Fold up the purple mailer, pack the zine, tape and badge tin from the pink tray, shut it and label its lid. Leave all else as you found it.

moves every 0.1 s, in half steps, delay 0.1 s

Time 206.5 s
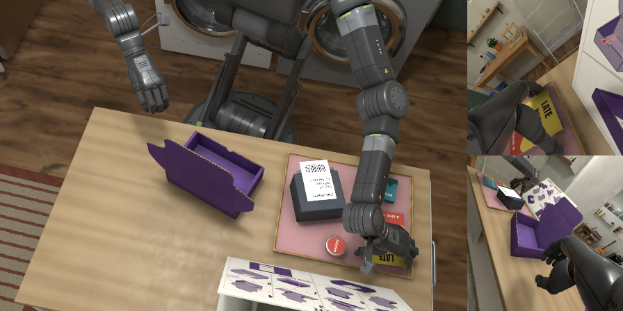C562 R459758425513597477548474416030t515524624i521569625m504569625r488570622l472572609e405742521 L605787332502600501401502513096t515517620i521389622m504389623r487388618l472391599e599732411

L517486560502498508500
L513488555502498508500
L508496537
R499498502 L501504516502500504500
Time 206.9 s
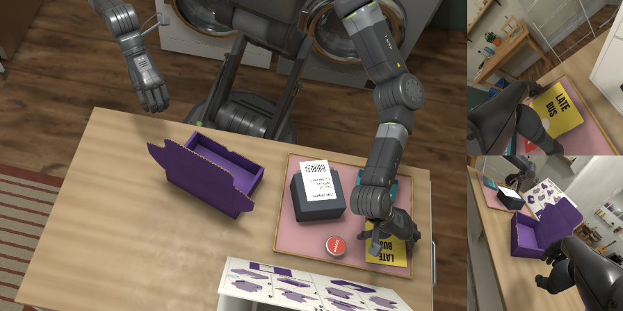C562 R459758425513597477548474416030t515524624i521569625m504569625r488570622l472572609e405742521 L608785342497600502401497512096t515517620i521389622m504389623r487388618l472391599e610733418

L498510503
L497510501
L494506501
L493502503
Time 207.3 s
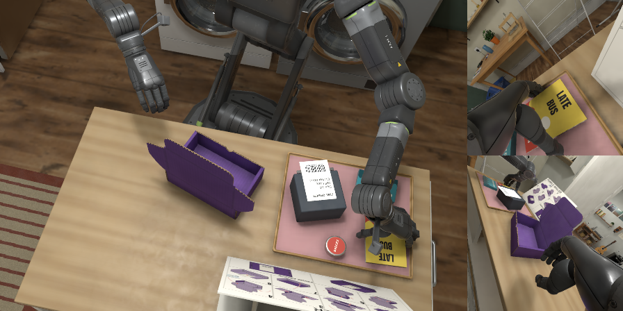C562 R459758425513597477548474416030t515524624i521569625m504569625r488570622l472572609e405742521 L608787343496600503401496512096t515517620i521389621m504388622r487388618l472391599e612734419

L491500503
L491500503
L489500502
L491498503
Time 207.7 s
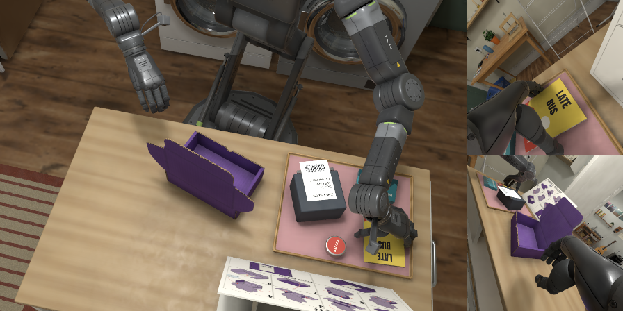C562 R459757425513597477548474416030t515524624i521569625m504569625r488570622l472572609e405742521 L607788343496600503401496512096t515517620i521388621m504388622r487388618l472391599e611734419

L496488502
L503480502
L504482501
L502490501
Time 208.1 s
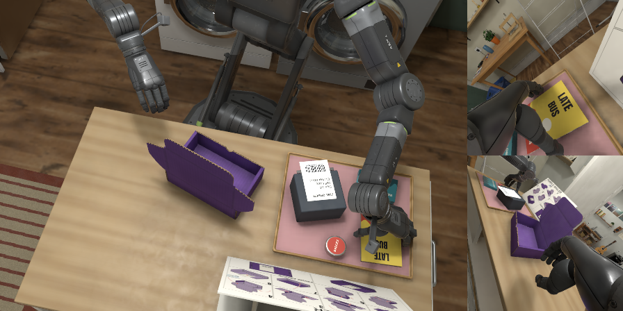C562 R459757425513597477548474416030t515524624i521569625m504569625r488570622l472572609e405742521 L606786343496600503401496512096t515517620i521389622m504389623r487388618l472391599e611734419

hold
hold
hold
L500502500502500494500
L500508500503502488500
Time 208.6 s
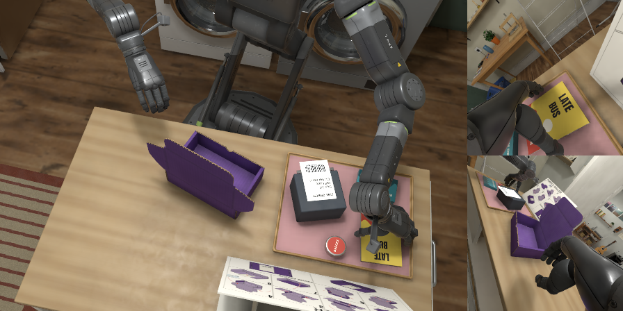C562 R459757425513597477548474416030t515524624i521569625m504569625r488570622l472572609e405742521 L606785343496600503401496512096t515517620i521389622m504389623r487388618l472391599e611734419

L497512501502502489500
L499510502
L499510502
L499510502
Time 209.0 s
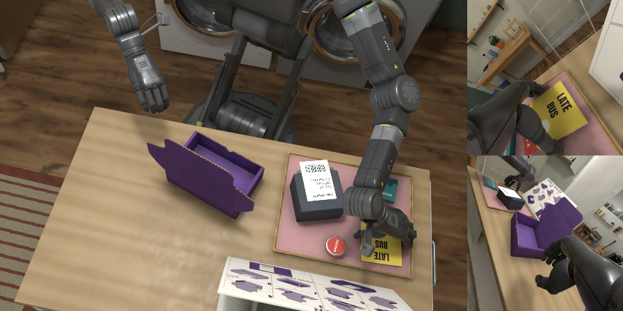C562 R459758425513597477548474416030t515524624i521569625m504569625r488570622l472572609e405742521 L607788343502600505401501513096t515517620i521389622m504389623r487388618l472391599e609735418

L499506502
hold
hold
Lt500494503i500506503m500505503r500504502l500505503
L501500503
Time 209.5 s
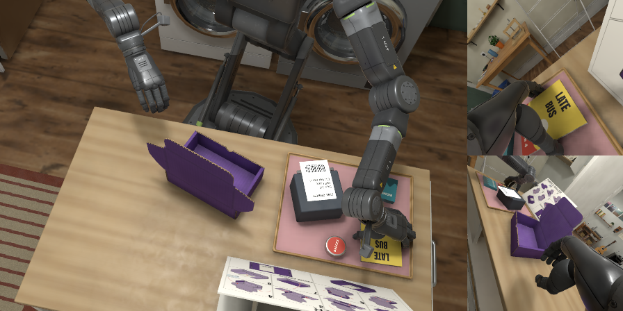C562 R459757425513597477548474416030t515524624i521569625m504569625r488570622l472572609e405742521 L607789343502600505401501513096t515517620i521389622m504388622r487388618l472391599e608735418

Lt500494503i500506503r500503502l500504503
Lt500494502i500501500m500507501r500503502
Lt500499501i500499500m500507501r500503501
Lr500504501l500503502
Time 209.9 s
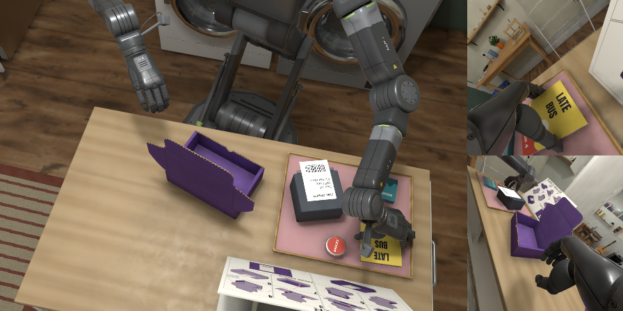C562 R459757425513597477548474416030t515524624i521569625m504569625r488570622l472572609e405742521 L607789343502600505401502513096t515513623i521394624m504390624r488392621l472396602e608735418

Lr500505500l500503502
L496502502r500505500l500503502
Lr500499500l500504502
Lr500499500l500504502
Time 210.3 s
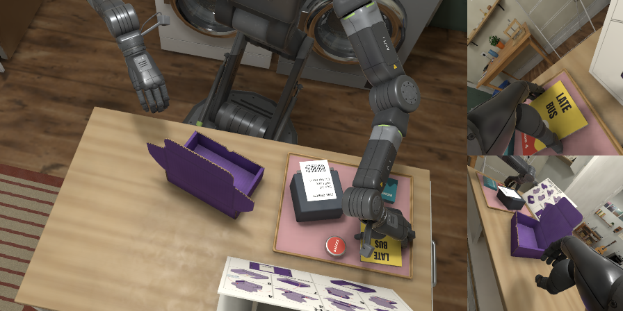C562 R459757425513597477548474416030t515524624i521569625m504569625r488570622l472572609e405742521 L607789343502600505401502513096t515514622i521393624m504393624r488397621l472399604e608735418

Lt500492503i500502501m501500500r500501500l500498499
Lt500488503i500504501m500501500
L499500502t500489503r500502501
Lm500502501r500503501
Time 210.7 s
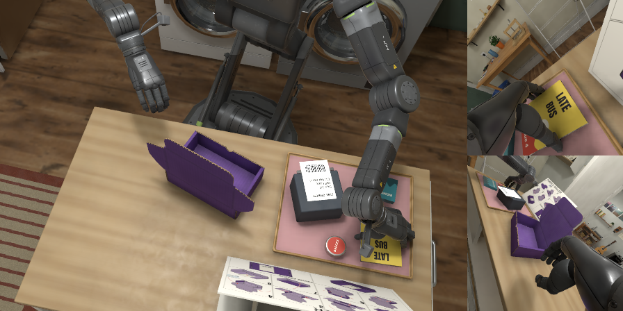C562 R459757425513597477548474416030t515524624i521569625m504569625r488570622l472572609e405742521 L606789343502600505401501513096t515512623i521393624m504392624r487395621l472399604e608735418

Li500505502m500503501r500504501
L501502503r500503501l500501500
hold
hold
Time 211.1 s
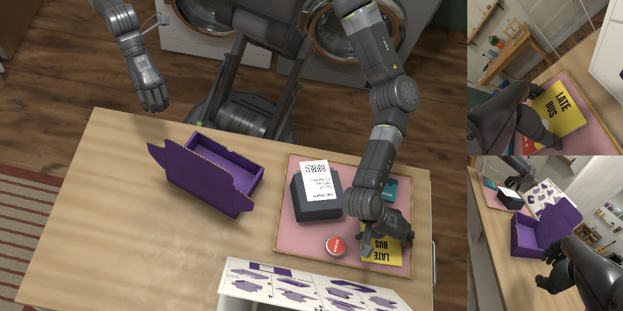C562 R459757425513597477548474416030t515524624i521569625m504569625r488570622l472572609e405742521 L606789343502600505401501513096t515511623i521393624m504393624r487395621l472399604e608735418

hold
L499502502
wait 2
L501494503494500501500
L501488506486500503500
L501482503481500504500
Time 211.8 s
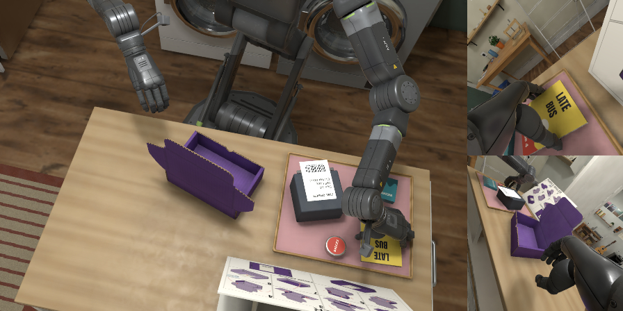C562 R459757425513597477548474416030t515524624i521569625m504569625r488570622l472572609e405742521 L606789343502600504401502513096t515511623i521394624m504393625r487395622l472399604e609735418

L499480497481500504500
L495484482486500503500t500493502i499504501m500504501r500500499l500501501
L493492468t500493501i499503501r500499500
L491496457t500494501r500501500
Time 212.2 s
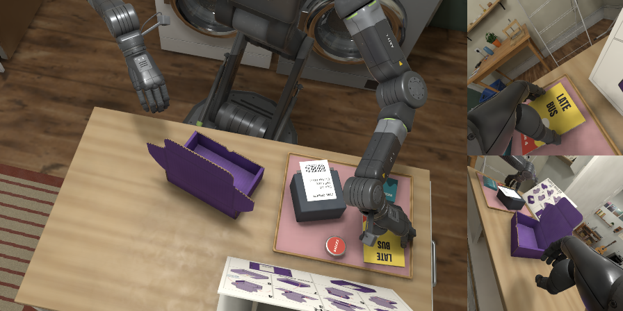C562 R459757425513597477548474416030t515524624i521569625m504569625r488570622l472572609e405742521 L606786341500600491401501513091t515503625i521399626m504395625r487398622l472399604e613735421

L490498464t500502499i500503500m500504500r500505500l500498499
L495498482t500504498i500501499r500504500l500499499
Lt500503498i501501499m500504500r500504500l500502501
L501496503t500499499i501502499m500504500r500505500l500499500
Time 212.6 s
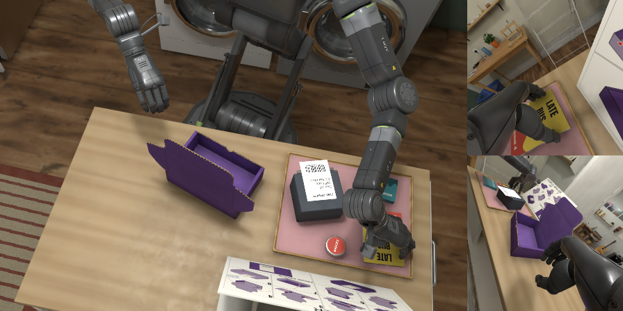C562 R459758425513597477548474416030t515524624i521569625m504569625r488570622l472572609e405742521 L605786334500600491401501513085t515501625i520403626m504400626r488401622l472399604e607735417

Lt500496500i500505500m500504500l500498499
Lt500495500i500505500m500504500r500504500l500499500
L499498502t500495500i500505500m500505500r500505500l500504502
L497502493506500499500t500496500i500505500m500505500r500505500l500504502
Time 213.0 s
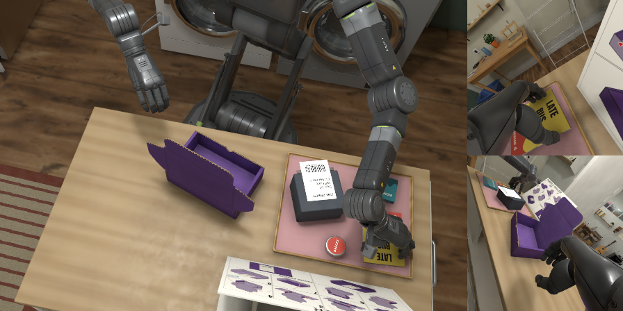C562 R459757425513597477548474416030t515524624i521569625m504569625r488570622l472572609e405742521 L605786334500600491401501513077t515498624i521407625m504404626r488406622l472399604e607735417

R497498501 L496508485514500497500t500495500i500505500m500505500r500505500l500502501
L494506484514500497500i500505500m500505500r500505500l500503501
R497500501 Lt500496500i500505500m500505500r500505500l500504502
L497504498t500501500i500505500m500505500r500505500l500502501
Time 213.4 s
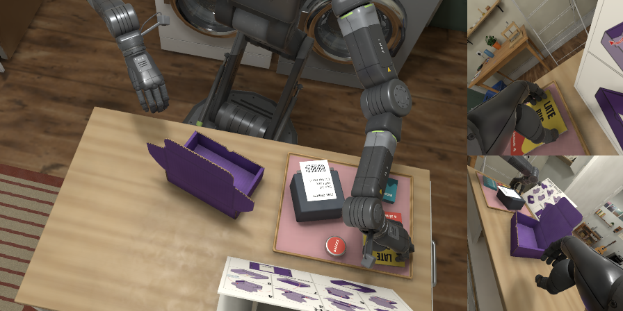C562 R459757425513597477548474416030t515524624i521569625m504569625r488570622l472572609e405742521 L605786332501600498401502513067t515493624i521413625m504409625r488413622l472403606e601733413

Li500505500m500505500r500505500l500503501
Lt501501500i500505500m501505500r500505500l500504501
L499498502500500500500i500505500m501505500r500505500l500503501
L499498502i500505500m500505500r500505500l500506501
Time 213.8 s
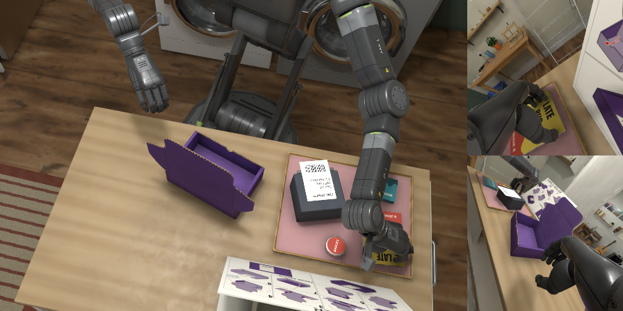C562 R459758425513597477548474416030t515524624i521569625m504569625r488570622l472572609e405742521 L605786332502600498401502512063t514494624i521419625m504413625r488419622l472408608e600733412

Li500505500m500505500r500505500l500508501
Li500505500m500505500r500505500
Li500505500m500505500r500505500l500505500
L499496502i500505500m500505500r500505500l500505500
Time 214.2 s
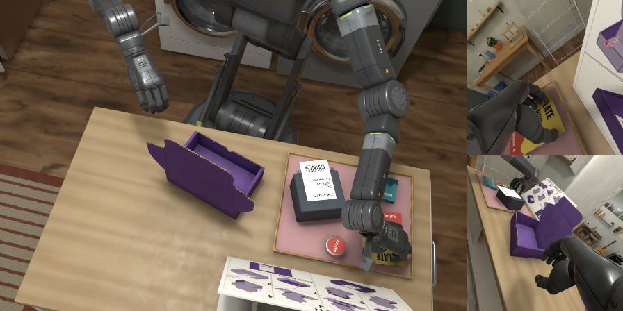C562 R459758425513597477548474416030t515524624i521569625m504569625r488570622l472572609e405742521 L605786332502600499401502512057t515494624i521424625m504419625r488425622l472417609e600733412

Li500505500m500505500r500505500l500505500
L499498502i500505500m500504500r500505500l500505500
Li500505500m500504500r500505500l500505500
Lt500496500i500502500m500501500r500502500l500501500
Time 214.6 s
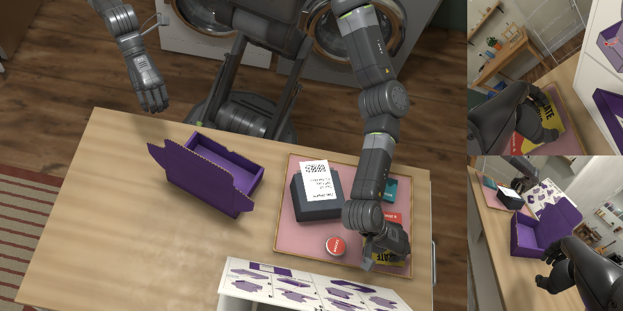C562 R459758425513597477548474416030t515524624i521569625m504569625r488570622l472572609e405742521 L605786332502600499401502512051t515494624i521430625m504426625r488432622l472423609e600733412

Lt500498500i500481499m500488500r500481500l500489500
Lt500504500i500472499m500482500r500479501l500484499
Lt500512500i500464497m500480501r500474500l500484497
Lt500518499i500478498m500481500r500483499l500486496
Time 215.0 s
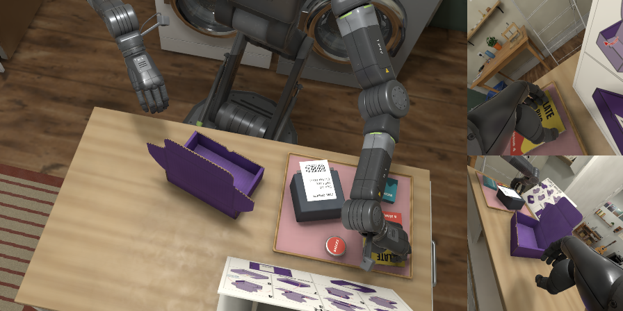C562 R459758425513597477548474416030t515524624i521569625m504569625r488570622l472572609e405742521 L605786332502600499401502512063t515493624i521415625m504416625r488419622l472414609e600733412

Lt500522496i500488498m500484499r500483498l500487494
Lt500514495i500495498m500485497r500484497l500487493
Lt500506497m500487496r500488497
Lm500494498r500493498l500495497
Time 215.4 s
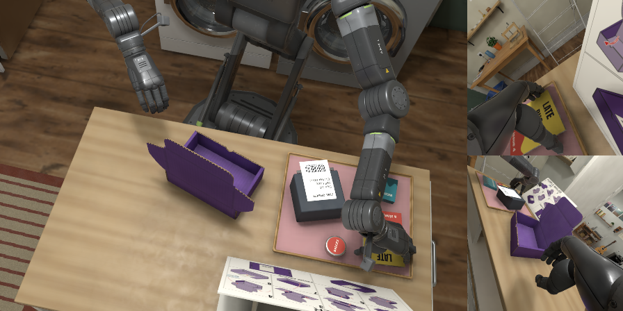C562 R459758425513597477548474416030t515524624i521569625m504569625r488570622l472572609e405742521 L605786332502600499401502512096t515517621i521392623m504394624r488395621l472397603e600733412

Lm500499500
Lr500499500
hold
hold
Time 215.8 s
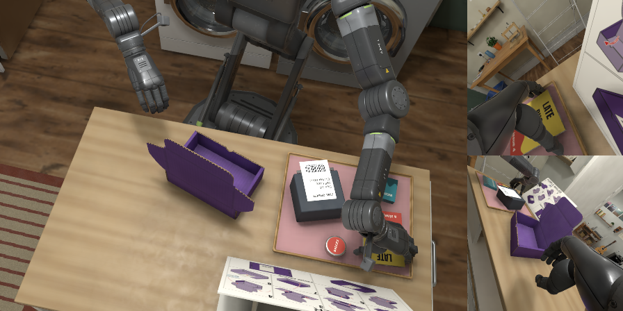C562 R459758425513597477548474416030t515524624i521569625m504569625r488570622l472572609e405742521 L605786332502600499401502512096t515516621i521390622m504388623r487389619l472392599e600733412

L499500502503500499500
L497506501507500500500
L497506501507500500500
hold
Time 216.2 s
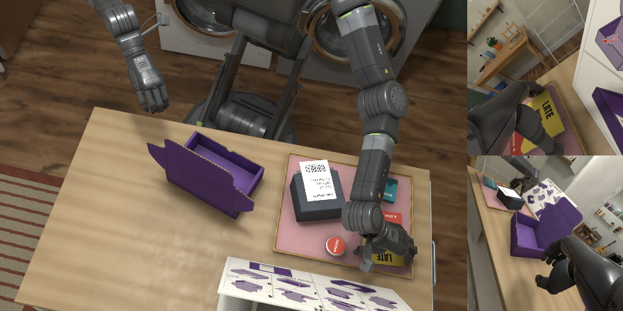C562 R459758425513597477548474416030t515524624i521569625m504569625r488570622l472572609e405742521 L605787332502600501401502513096t515517620i521390622m504389623r487388619l472392600e598733411

L499498502m500501500
hold
hold
Lm500490497r498492497l496495497
Lm500485495r497486494l494495496
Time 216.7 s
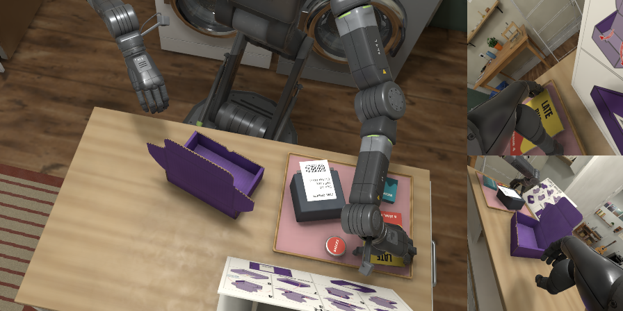C562 R459758425513597477548474416030t515524624i521569625m504569625r488570622l472572609e405742521 L605788332502600503401502512096t515517620i521390622m504388623r487388619l472392599e597732411

Lm500486494r498486493l495495496
Lm500486493r498487492l496494495
Lm500490495r499491494l497494494
Lt500499500r499493496
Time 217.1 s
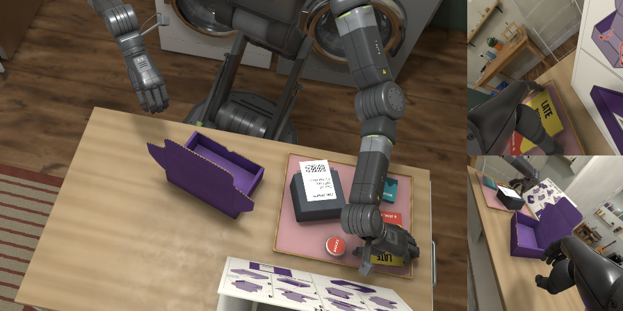C562 R459758425513597477548474416030t515524624i521569625m504569625r488570622l472572609e405742521 L604788332502600503401502513096t515518620i521390621m504369615r484370610l465384593e597732411

Lm500496499r500496497l499497497
Lm500497499r500497498
Lm500497499
Lm500496499l500500499
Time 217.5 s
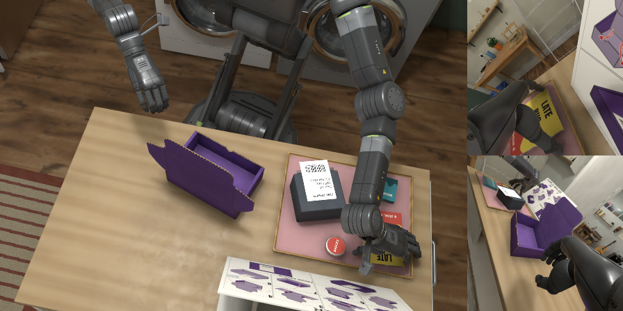C562 R459758425513597477548474416030t515524624i521569625m504569625r488570622l472572609e405742521 L604788332502600503401502513096t515517620i521390621m504363613r484364606l464380590e597732411

hold
Lm500497498l500501501
Lm500498499
L507496515
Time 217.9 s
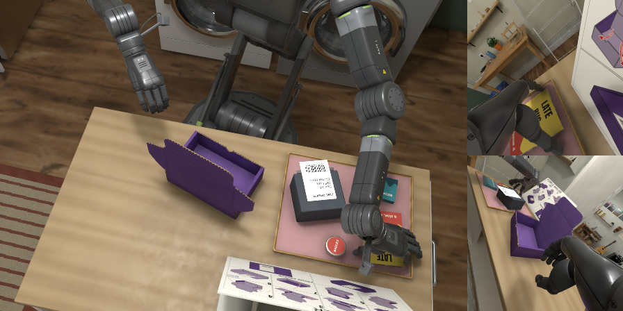C562 R459758425513597477548474416030t515524624i521569625m504569625r488570622l472572609e405742521 L604788332502600503401502513096t515517620i521390621m504359611r484364606l464381590e597732411

L520492535499498502500
L522494542
L514502526501498503500
L502506508m501501501
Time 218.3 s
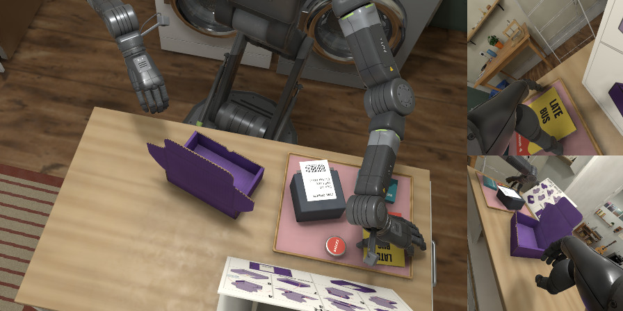C562 R459758425513597477548474416030t515524624i521569625m504569625r488570622l472572609e405742521 L608787337501600502401501512096t515517620i521390621m504357611r484364606l464381590e604734415

hold
L497498501
Lm500501501
hold
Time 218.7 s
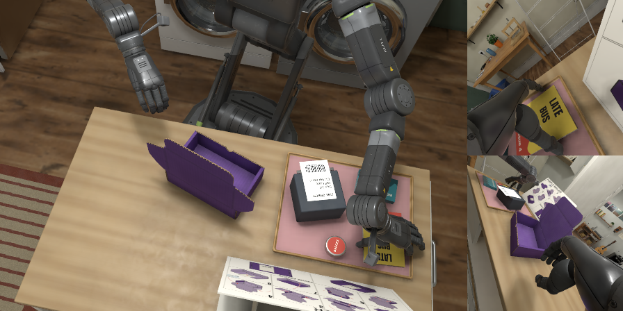C562 R459758425513597477548474416030t515524624i521569625m504569625r488570622l472572609e405742521 L608788337500600503401500511096t515517620i521390621m504358612r484364606l464381590e604734415

Lt508503500i500501501
Lt513501500i501503501
Lt509502499
Lt501501500i500503501
Lt499501500i500503501
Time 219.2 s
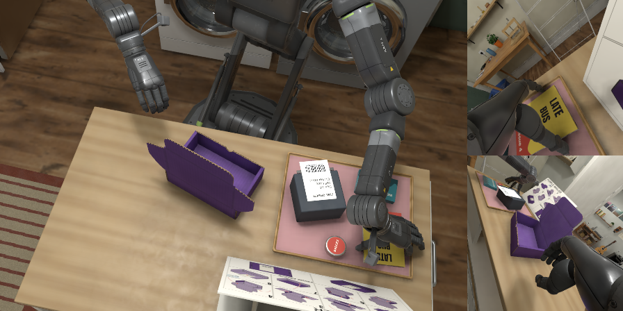C562 R459758425513597477548474416030t515524624i521569625m504569625r488570622l472572609e405742521 L608788337500600503401500511096t526518620i522392623m504359612r484364606l464381590e604734415

Li500503501
Lt497500500i500503501
Li500503501
Li500503501
Li500503501
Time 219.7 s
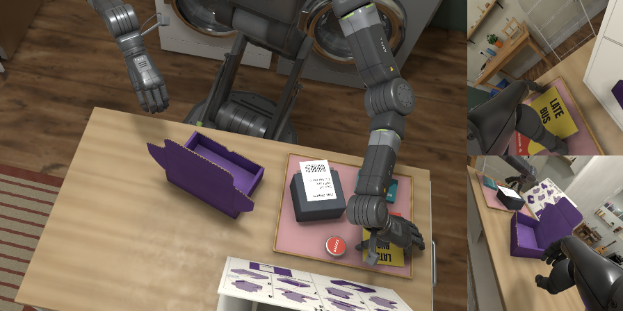C562 R459758425513597477548474416030t515524624i521569625m504569625r488570622l472572609e405742521 L608788337500600503401500511096t522519620i522396624m504359612r484364606l464381590e604734415

Li499503501
Li499503501
Li500503501
Li500503501
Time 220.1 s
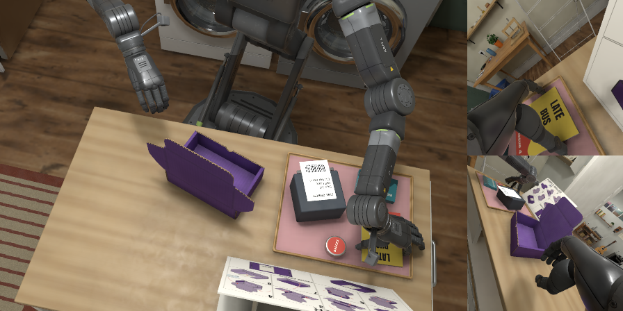C562 R459758425513597477548474416030t515524624i521569625m504569625r488570622l472572609e405742521 L608788337500600503401500511096t521519620i521399625m504359612r484364606l464381590e604734415

Li500503501
hold
Li501501500
Li501500499
hold
Li500499500
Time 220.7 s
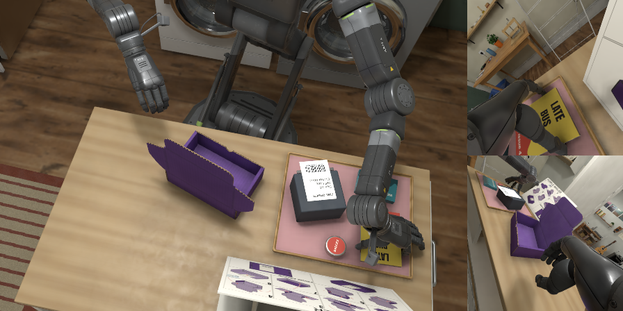C562 R459758425513597477548474416030t515524624i521569625m504569625r488570622l472572609e405742521 L608788337500600503401500511096t521519620i522401625m504359612r484364606l464381590e604734415

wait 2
L499498502i500501500
L499500502499500494500
L498502503498500492500
L498502503t499501500
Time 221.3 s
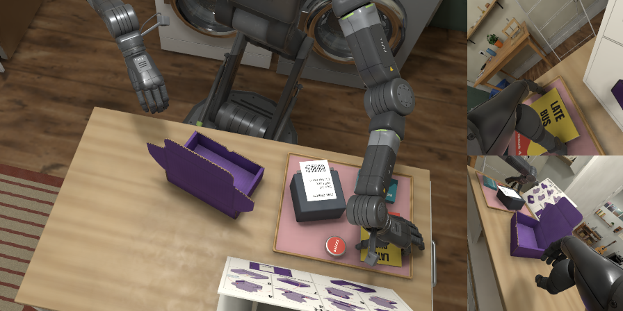C562 R459758425513597477548474416030t515524624i521569625m504569625r488570622l472572609e405742521 L608789337501600503401501511096t521519620i522401625m504359612r484364606l464381590e604735415

L499500502
hold
hold
Lt500499500
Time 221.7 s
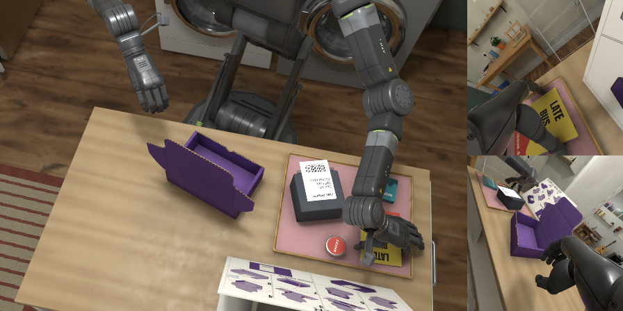C562 R459758425513597477548474416030t515524624i521569625m504569625r488570622l472572609e405742521 L608789337504600502401504511096t520521620i522401625m504359612r484364606l464381590e604735415

hold
L499500502
hold
Lt501500500
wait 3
L499498502
hold
hold
Lt498495502
hold
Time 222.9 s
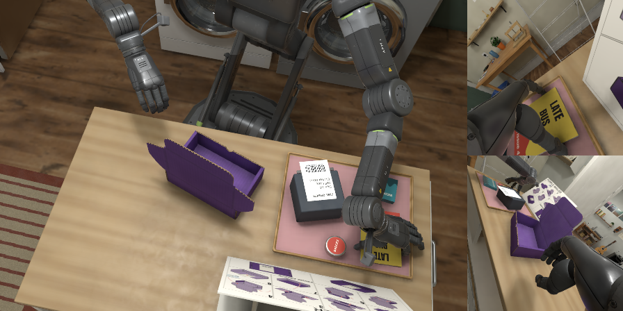C562 R459758425513597477548474416030t515524624i521569625m504569625r488570622l472572609e405742521 L608789337504600502401504511096t520520620i522400625m504359612r484364606l464381590e604735415

Lt498495502
hold
Lt500497501
Li500502500
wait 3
L500490500i500501501m500499500
L499482497
L497480486t501498502
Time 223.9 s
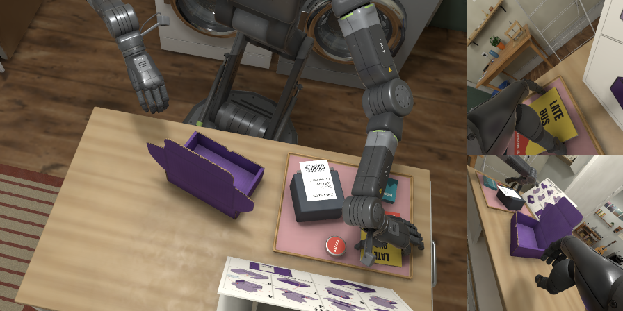C562 R459758425513597477548474416030t515524624i521569625m504569625r488570622l472572609e405742521 L608789337504600502401503511096t520519620i522400625m504359612r484364606l464381590e604735415

L495484472t499497502
L493492461t499498501
L492496458
hold
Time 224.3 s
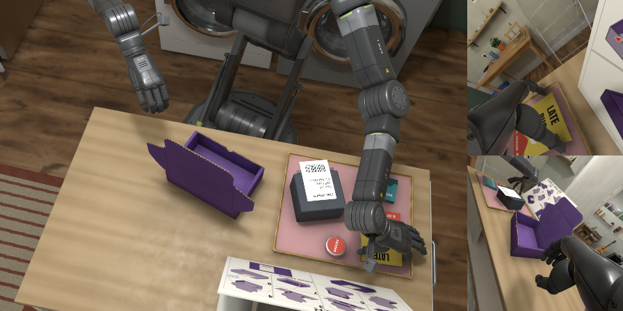C562 R459758425513597477548474416030t515524624i521569625m504569625r488570622l472572609e405742521 L607786332504600502401503511096t519515622i522401626m504358612r484364606l464381590e598732411

L497498493
hold
hold
Lt493509496i499498500
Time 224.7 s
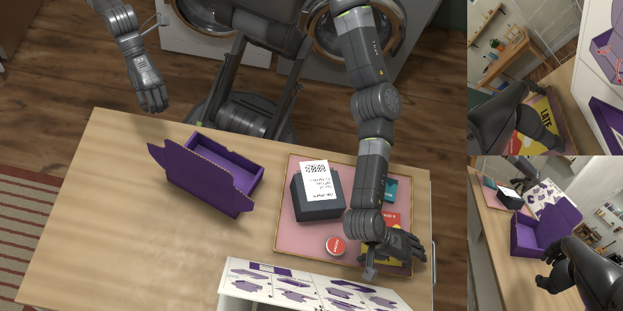C562 R459758425513597477548474416030t515524624i521569625m504569625r488570622l472572609e405742521 L606787329504600502401504511096t519515622i522401626m504358612r484364606l464381590e594730409

hold
Li499498499
Li500496499
Li500497499
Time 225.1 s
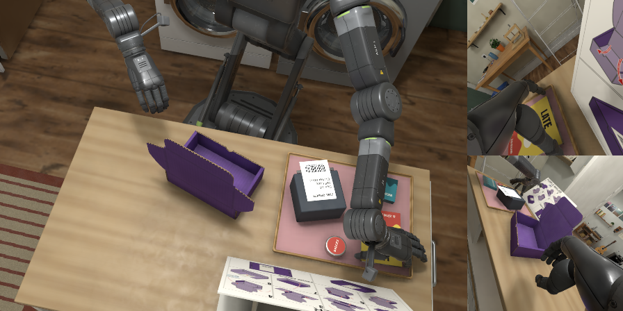C562 R459758425513597477548474416030t515524624i521569625m504569625r488570622l472572609e405742521 L606787329504600502401504511096t513522619i521399625m504358612r484364606l464381590e594730409

Li500499500
Li500498500
Li500499500
Li500497499
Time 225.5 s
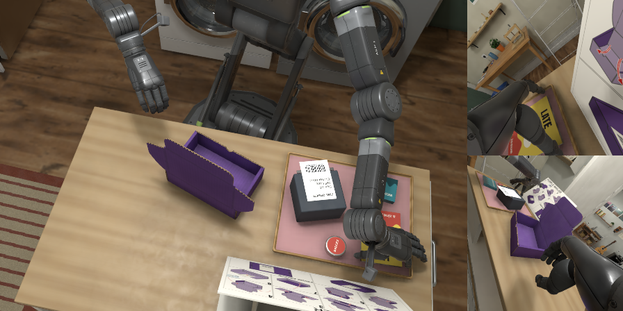C562 R459758425513597477548474416030t515524624i521569625m504569625r488570622l472572609e405742521 L606787329504600502401504511096t512523618i521395624m504358612r484364606l464381590e594730409

Li500497499
Li500496499
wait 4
L501494503
hold
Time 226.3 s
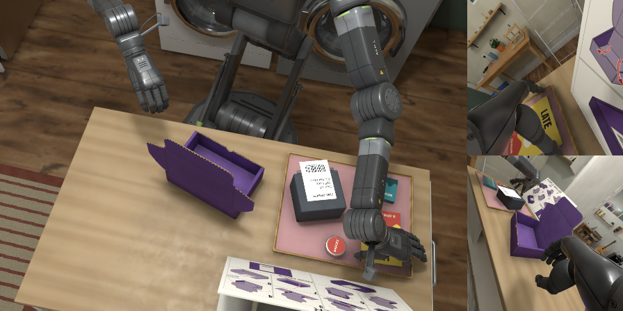C562 R459758425513597477548474416030t515524624i521569625m504569625r488570622l472572609e405742521 L606787329504600502401504511096t512523618i521393624m504358612r484364606l464381590e594730409

hold
hold
L503498534501502503500
L509498562499506504500
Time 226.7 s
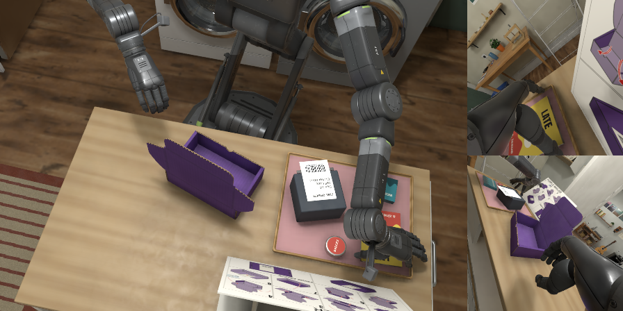C562 R459758425513597477548474416030t515524624i521569625m504569625r488570622l472572609e405742521 L606786329504600502401504511096t512524618i521393624m504358612r484364606l464381590e594730409

L510500556
L505504525
L498508503
L497508501
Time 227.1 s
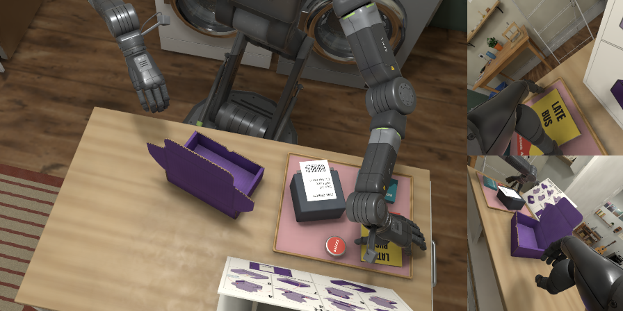C562 R459757425512597477548474416030t515524624i521569625m504569625r488570622l472572609e405742521 L608787337502600502401502514096t512524618i521393624m504358612r484364606l464381590e605735416

hold
hold
hold
Lt501492503i500501500
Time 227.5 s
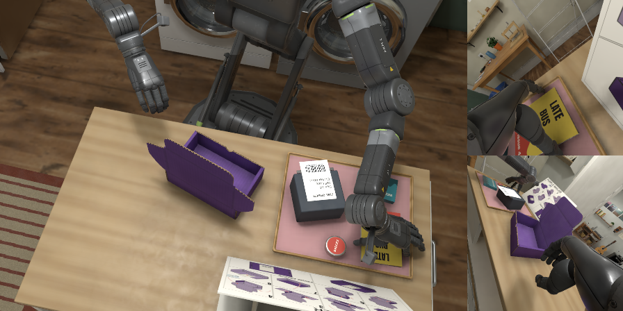C562 R459758425513597477548474416030t515524624i521569625m504569625r488570622l472572609e405742521 L608788337502600502401502514096t512524618i521393624m504358612r484364606l464381590e605735416

Lt502489504i501501500
Lt503487505i501503501
Lt504487505i501500500
Lt505488504i501497499
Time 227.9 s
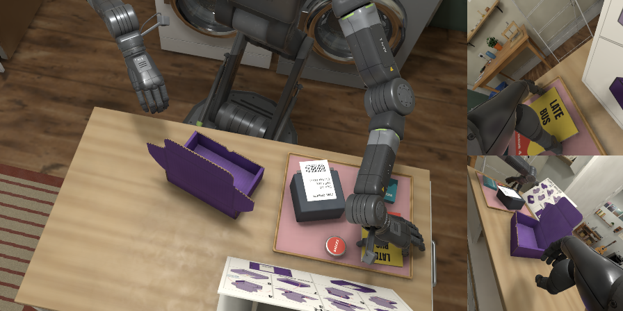C562 R459758425513597477548474416030t515524624i521569625m504569625r488570622l472572609e405742521 L608788337502600502401502514096t514515622i522398625m504358612r484364606l464381590e605735416

Lt501487504
Lt497487503i501497499
Lt497490502i501498499
Lt499492502i500501500
